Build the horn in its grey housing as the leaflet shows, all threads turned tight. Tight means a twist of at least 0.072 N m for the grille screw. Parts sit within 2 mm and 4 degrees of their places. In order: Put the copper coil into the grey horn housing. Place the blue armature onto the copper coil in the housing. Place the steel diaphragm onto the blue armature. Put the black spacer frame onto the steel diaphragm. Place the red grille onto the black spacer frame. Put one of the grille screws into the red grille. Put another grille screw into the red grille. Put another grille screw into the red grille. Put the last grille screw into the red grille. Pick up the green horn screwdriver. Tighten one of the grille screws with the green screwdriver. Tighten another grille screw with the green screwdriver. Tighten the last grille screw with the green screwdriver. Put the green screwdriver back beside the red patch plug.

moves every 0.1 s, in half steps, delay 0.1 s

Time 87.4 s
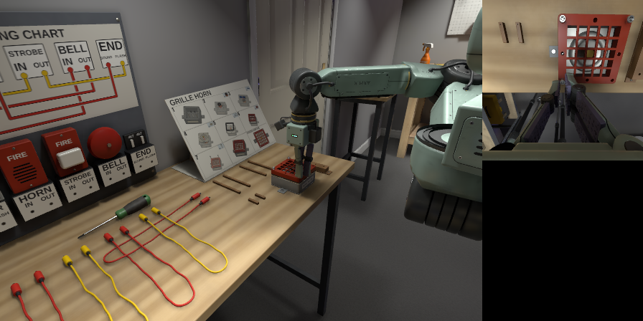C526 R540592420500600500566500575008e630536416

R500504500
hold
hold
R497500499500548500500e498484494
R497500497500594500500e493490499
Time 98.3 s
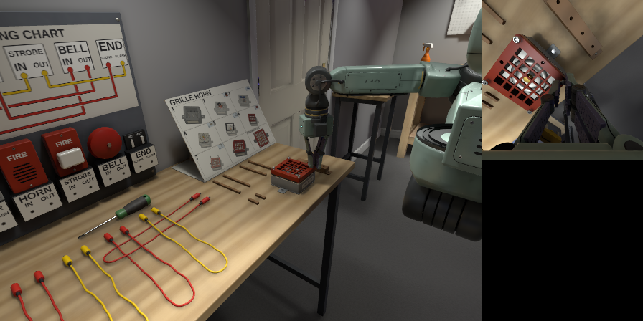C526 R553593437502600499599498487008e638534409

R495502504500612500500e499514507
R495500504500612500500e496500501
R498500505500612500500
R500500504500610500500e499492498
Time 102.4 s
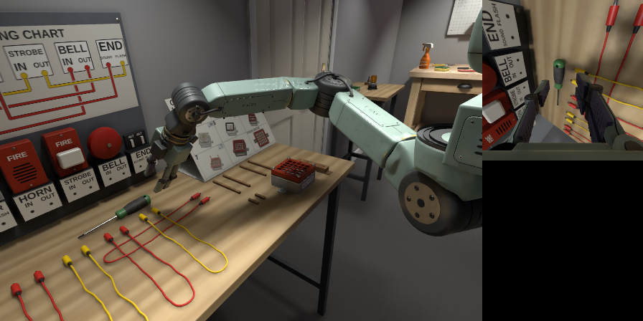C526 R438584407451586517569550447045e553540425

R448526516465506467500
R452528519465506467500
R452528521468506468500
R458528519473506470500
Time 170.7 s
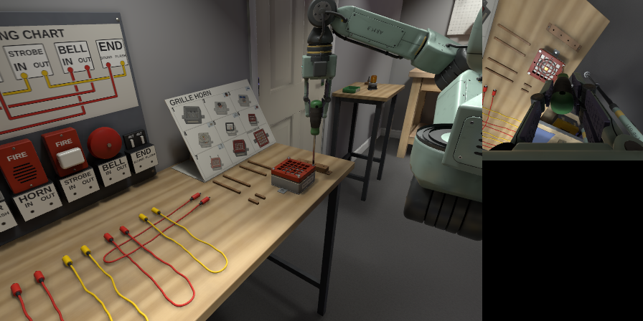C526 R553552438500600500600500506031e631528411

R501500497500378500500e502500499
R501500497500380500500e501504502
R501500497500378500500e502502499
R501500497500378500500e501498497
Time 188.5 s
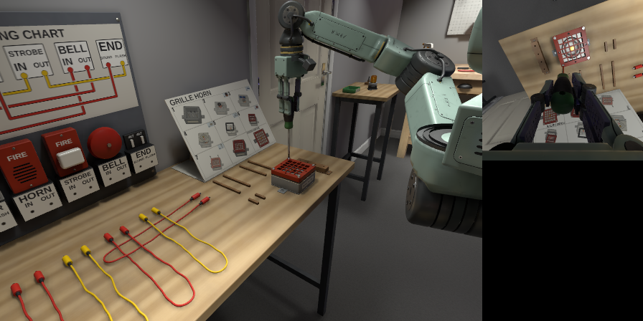C526 R537553453500600500415500448031e613529421

R499502498500548500500
R499502498500596500500
R499504496500622500500e511460474
R497504499500620500500
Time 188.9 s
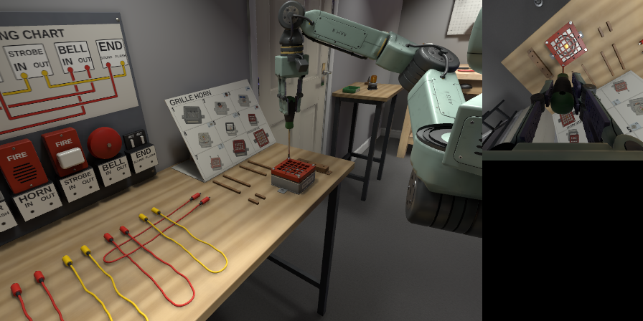C526 R537553453500600500400500498031e614525419

R497504499500620500500
R496504500500622500500e502482488
R496504500500622500500e499496498
R496504500500620500500e500500500
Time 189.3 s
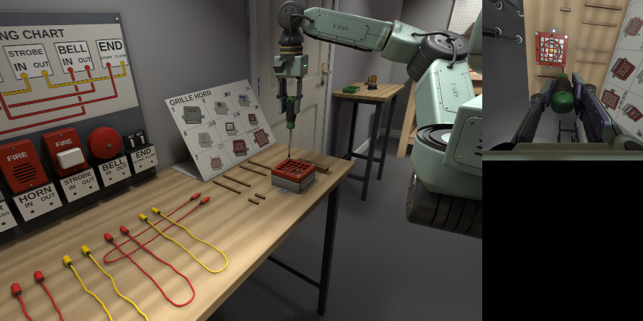C526 R537553452500600500441500581031e614520416

R496504501501622502500e501506504
R496504501501620502500e500500500
R496504501500620500500e499504503
R497504503500624500500e499502503
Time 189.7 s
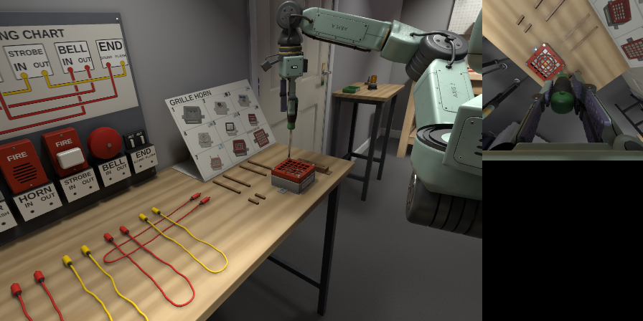C526 R536553452500600500513500599031e614519416

R497504503500620500500e500506504
R497504503501622502500e501506504
R497504503503620501500e502500499
R500504504501622502500e500506504
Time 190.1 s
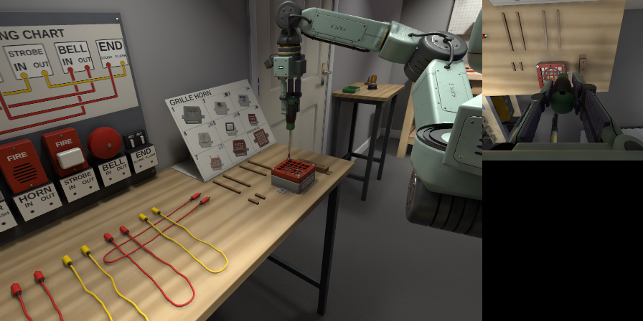C526 R536553453501600500583499556031e613520416

R500504504501622502500e502502499
R500504504501620502500e503504501
R500504504502622499500e503496497
R501504504502620499500e504502500
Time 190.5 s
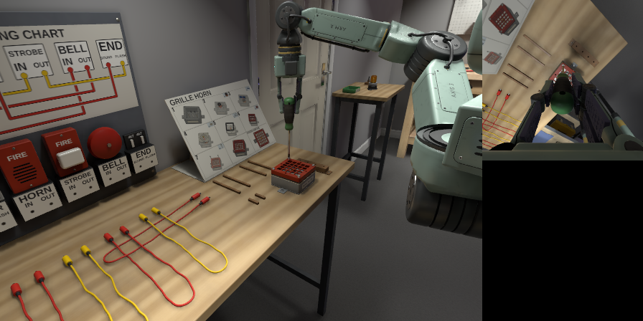C526 R536553453501600499596499474031e613519416

R501504504503620501500e506504500
R503504501503614501500e506506500
R501500502501576502500
R501494502501522502500
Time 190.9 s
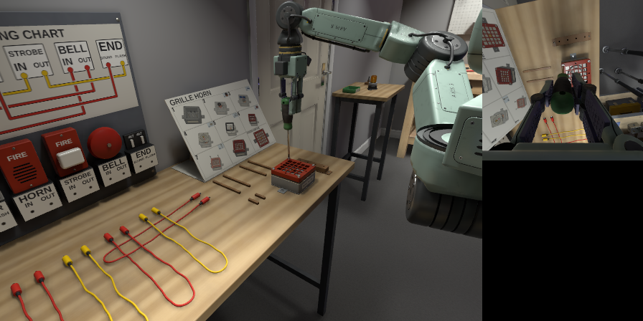C526 R537553454500600499553499415031e613520416

R498494501501458502500
R496496500503408501500
R497500499502382499500e496524517
R497500499500380500500
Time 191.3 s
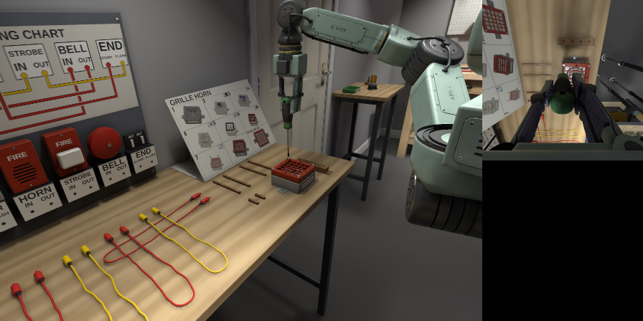C526 R536552454500600500592500462031e613523418

R499500498500378500500
R497500497500378500500
R499500496500378500500e496510506
R499500496500378500500e500500500
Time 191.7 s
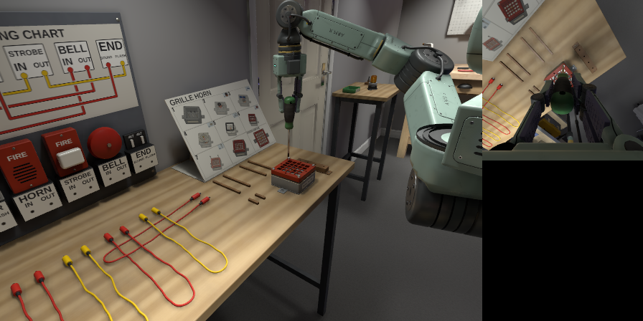C526 R536552453500600500593500535031e612528421

R500498496500378500500e505496496
R501500497500380500500e503502501
R501500497500378500500e504498499
R502500499500378500500e504502499
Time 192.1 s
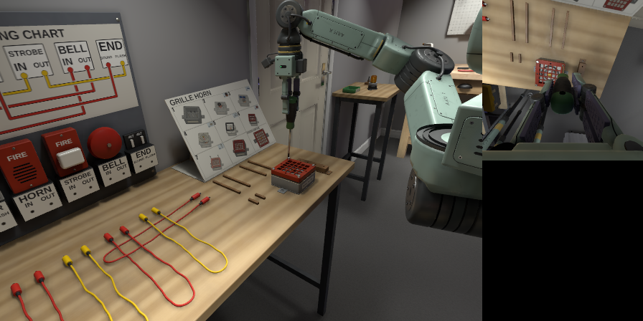C526 R536552453500600500524500597031e612528421

R504498499500376500500e503498497
R504500499500380500500e503502501
R504498499500380500500e504498499
R502500499500380500500e501504502
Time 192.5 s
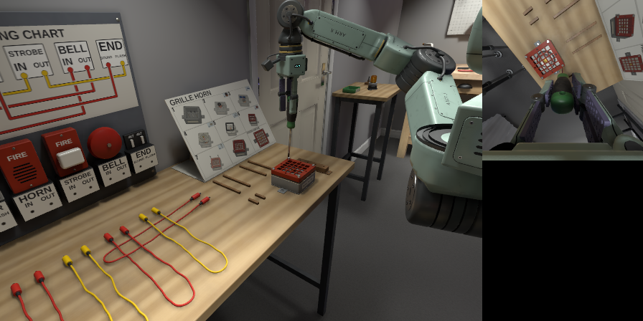C526 R537552452500600501451500587031e613528421

R503500501500380500500e502500499
R503500501500380500500e501504502
R503500501500378500500e502500499
R501500502500376500500e502492495
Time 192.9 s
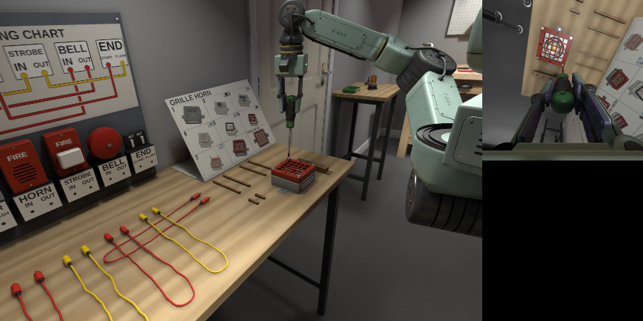C526 R537552453500600500401500510031e613529421

R501500504500378500500e499494498
R501500504500386500500
R501504502500428500500
R500508500500470500500
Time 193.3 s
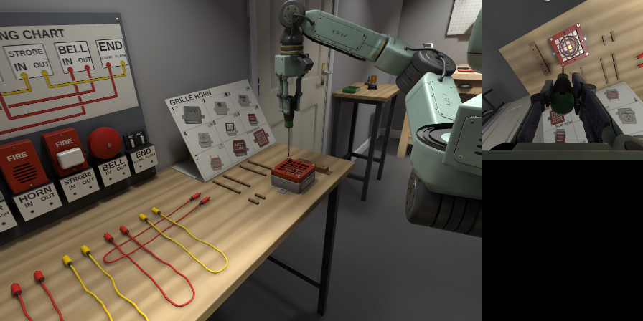C526 R537552453500600500413500450031e613530422

R500508500
hold
hold
R500504500500548500500
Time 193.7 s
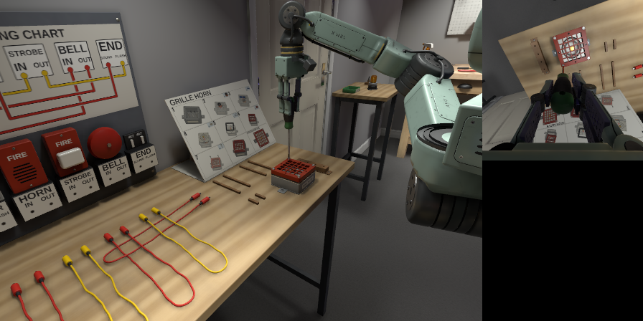C526 R538553453500600500415500447031e613531422

R499504498500596500500
R499504498500622500500e512460476
R497504497500622500500
R497504499500622500500
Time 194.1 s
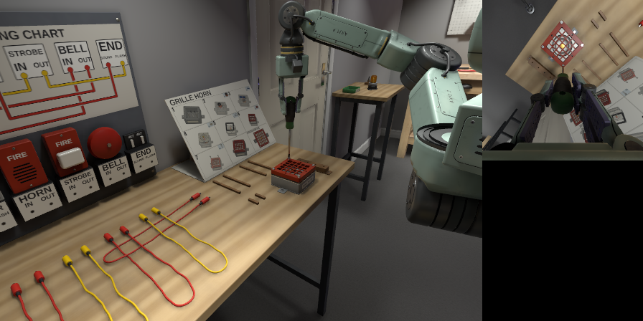C526 R537553452500600500402500519031e614524418

R496504500500622500500e502476484
R496504500500622500500e500486489
R496504500500622500500e500500500
R496504501500622500500e502500499
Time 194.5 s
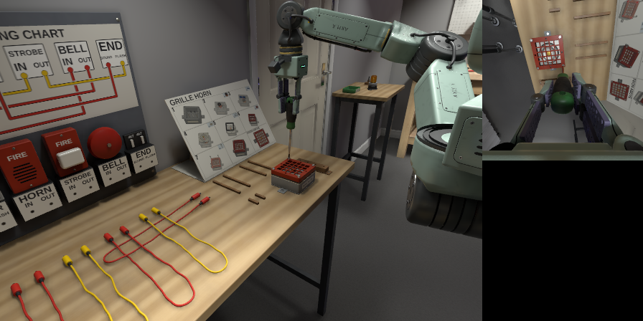C526 R537553452500600500450500586031e614520416

R496504501501624502500e501504502
R496504501501622502500e501504502
R497506503500622500500e501502502
R497506503500622500500e500506504
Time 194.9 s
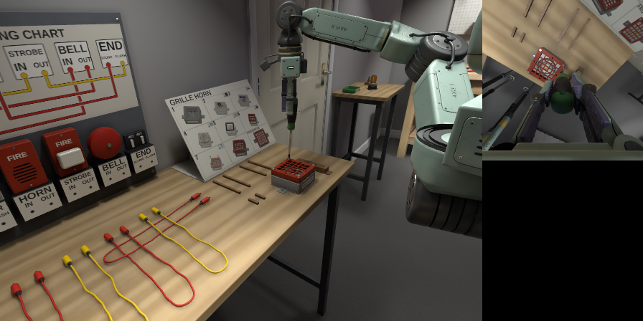C526 R536553452501600500532500595031e613520416

R497506503501624502500e500502500
R498506505501622502500e501508504
R500506504501622502500
R500506504501622502500e503502501
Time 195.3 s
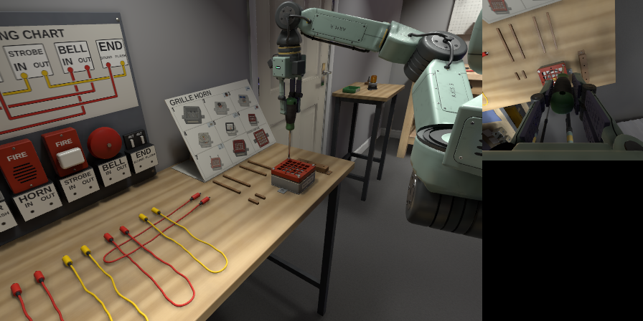C526 R536553453501600500593499538031e613519416

R500506504503624501500e504504500
R500506504500622500500e501508504
R501506504500624500500e505506502
R503506501503624501500e508502499
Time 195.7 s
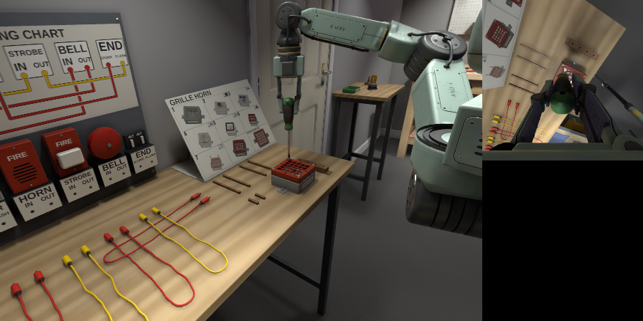C526 R536553454501600499589499454031e613520416

R503504501503614501500e508510503
R501500502501574502500
R499496503500522500500
R498496501501458502500
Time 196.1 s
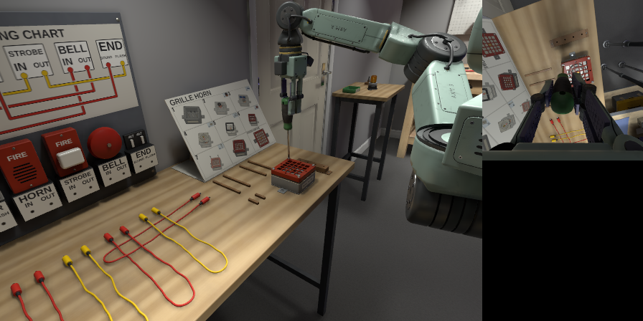C526 R537553454501600499554499416031e613520417

R497496499503410501500
R497500499501384502500
R497500499500380500500
R497500499500380500500
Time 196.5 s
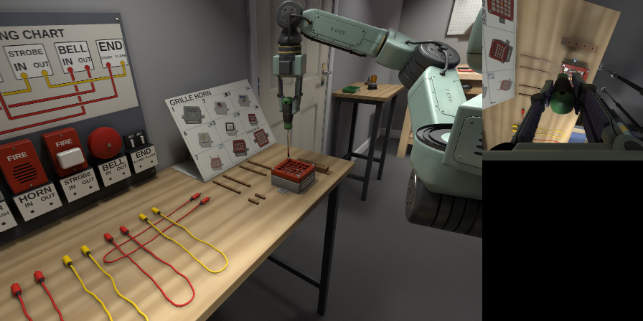C526 R536552454500600500596500472031e612526420

R497500499500378500500e498508505
R499500498500380500500
R500500496500378500500e503494497
R500502496500380500500e502502499
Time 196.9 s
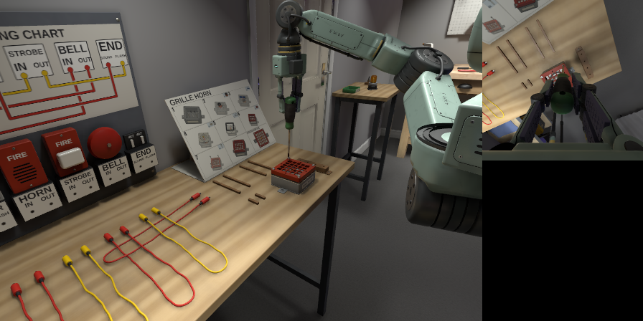C526 R536552453500600500583500555031e612528421

R501500497500380500500e504494494
R501500497500378500500e501504502
R501500497500380500500e502498499
R501500497500380500500e503504501
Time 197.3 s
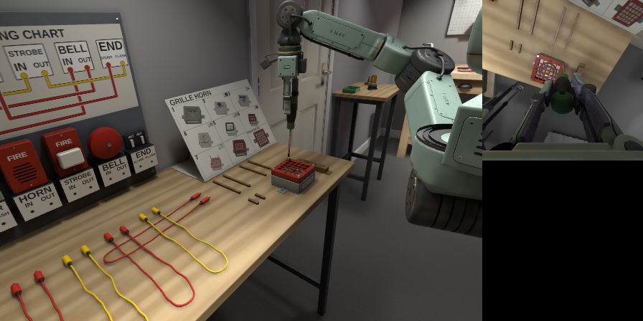C526 R536552452500600500514499599031e612528421

R504500499498378501500e505496496
R504500500498378501500e503504501
R503500501500378500500e505496496
R503500501500376500500
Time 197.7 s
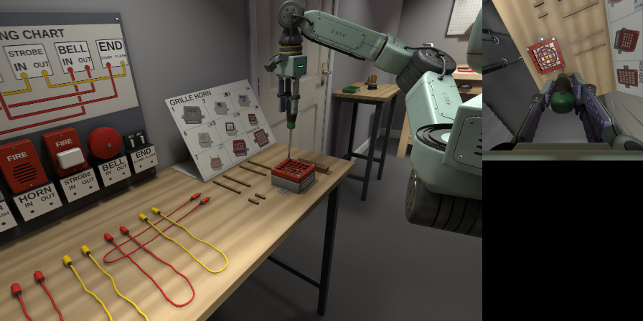C526 R537552452500600500435500576031e613528421

R503498501500376500500e503498497
R503500501500378500500e504500499
R503500501500380500500e504490494
R501500502500376500500e501502502
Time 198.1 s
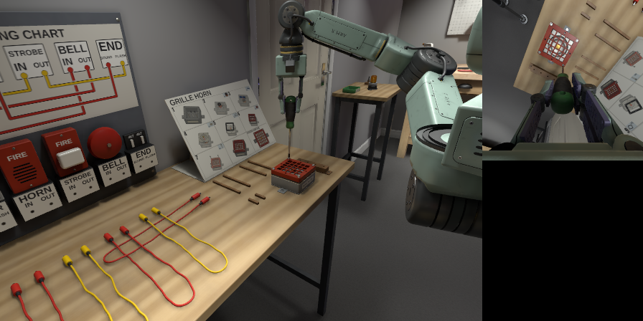C526 R537552453500600500400500499031e613528421

R501500504500388500500e501496497
R499504503500428500500
R500506500500470500500
R500506500
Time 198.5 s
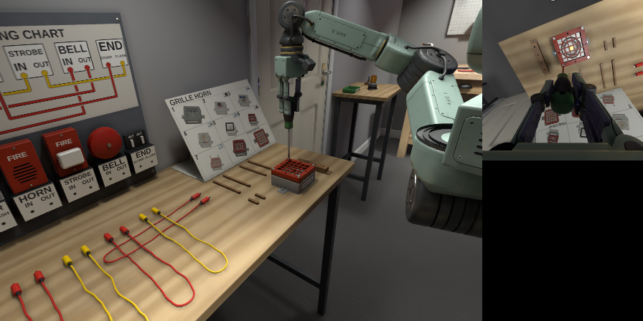C526 R537553453500600500415500448031e613528421

hold
hold
R500504500500548500500e506482489
R499504498500596500500
R499504498502620499500
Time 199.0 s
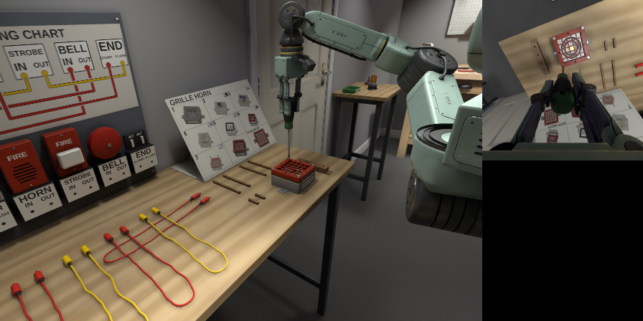C526 R537553453500600500406500467031e614525419

R497506499502622499500
R497506499500622500500e503480486
R497506499500622500500e501492493
R496506500500624500500e500500500
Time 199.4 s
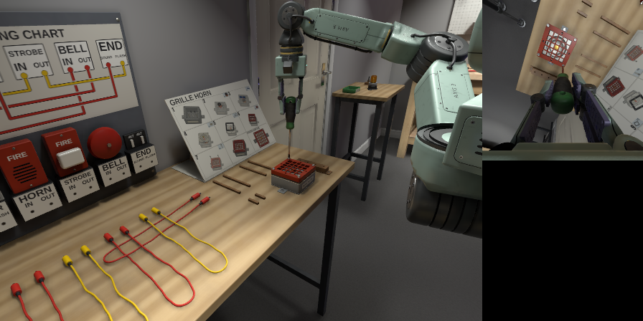C526 R537553452500600500413500549031e614520416

R496506501500622500500e499504503
R496506501500622500500e500500500
R496506501501624502500e501506504
R496506501501622502500e503502501
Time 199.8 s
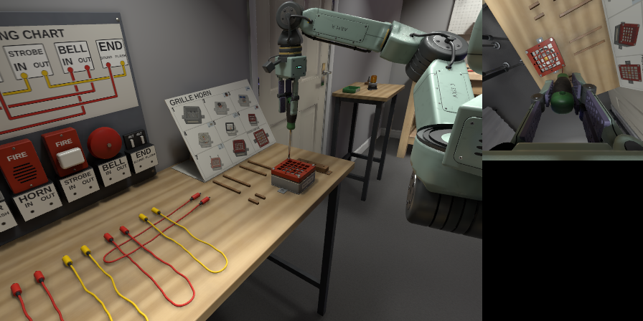C526 R536553452501600500480500598031e614520416

R497506503501622502500e500506504
R497506503501622502500e501504502
R498506505501624502500e501502502
R498506505501624502500e501506504
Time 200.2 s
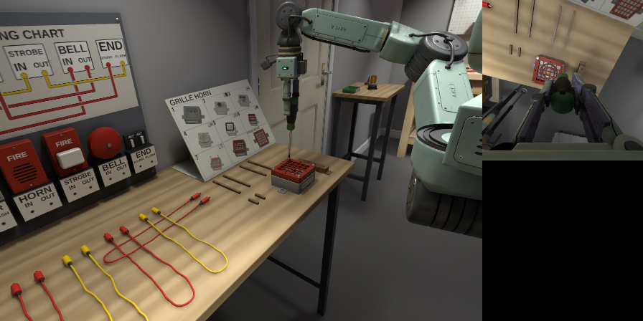C526 R536553453501600500560499580031e613520416

R498506505501624502500e502500499
R500506504501622502500e502502499
R500506504501622502500e505498496
R501506504503622501500e505506502
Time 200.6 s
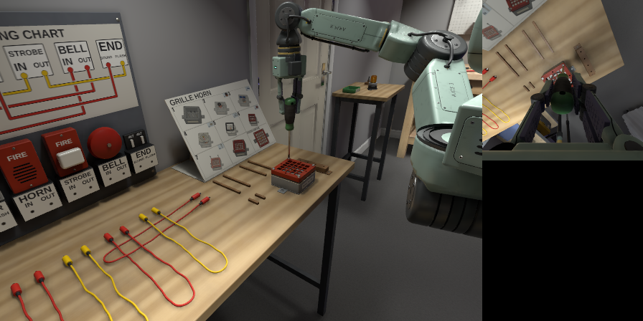C526 R536553453501600500600499506031e613519416

R501506504503622501500e506502500
R501506504503624501500e505506502
R501506504501618502500e504504500
R501500502503574501500e504510505
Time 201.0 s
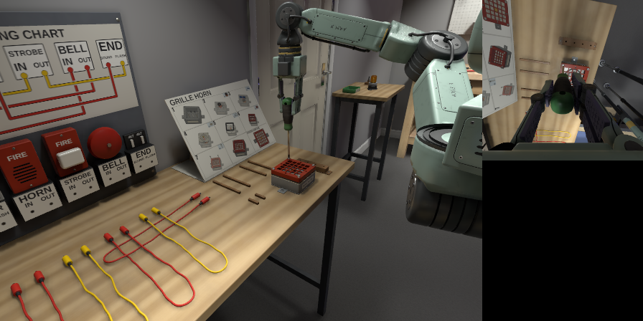C526 R537553454501600499563499422031e613520416

R500496500503522501500
R498496501503458501500
R496496501501410502500
R496500500500386500500
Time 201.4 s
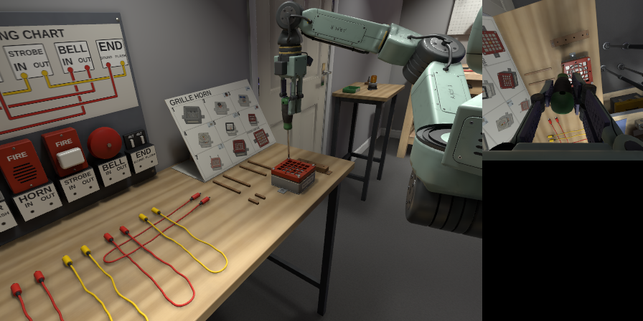C526 R537552454500600500570500428031e613523418

R497502499500382500500
R499500496500378500500e495526515
R499500498500380500500e501508504
R499500498500378500500e501504502
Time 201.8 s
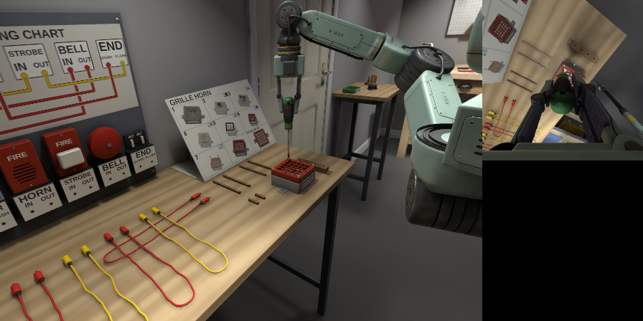C526 R536552453500600500600500504031e612528421

R499500496500378500500e503496497
R499500496500378500500e502502499
R501500497500380500500e503496497
R501500497498378501500e503504501
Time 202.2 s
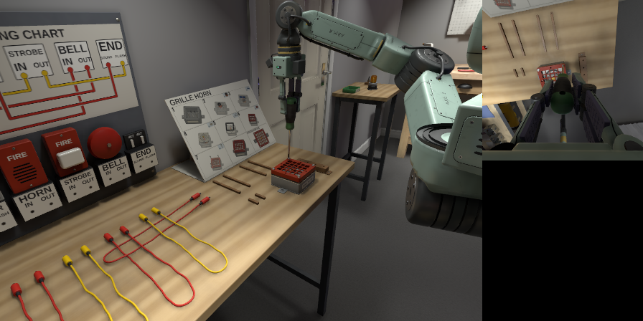C526 R536552453500600501554499584031e612528421

R503500497498378501500e506498498
R504500499500380500500e503504501
R504500499500380500500e505498496
R502500499500380500500e501506502
